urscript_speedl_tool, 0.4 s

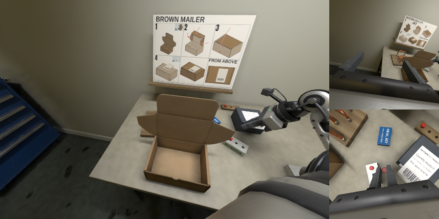R 353 366 308, -31 88 35, 73 -1 68, 15. L -375 94 60, 24 30 92, 97 -4 -23, 110. Base. Head -22 42. Camera 471, 0 67 74, 100 0 0

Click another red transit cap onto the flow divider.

speedl(in_tool([-0.115, -0.111, 0.019, 0.03, -0.07, -0.06]), a=5) # right
rq_move(255) # right
speedl(in_tool([0.000, 0.000, 0.000, 0.00, 0.00, 0.00]), a=5) # left
rq_move(0) # left
set_base([0.000, 0.000, 0.000])
set_head([0.00, 0.00])
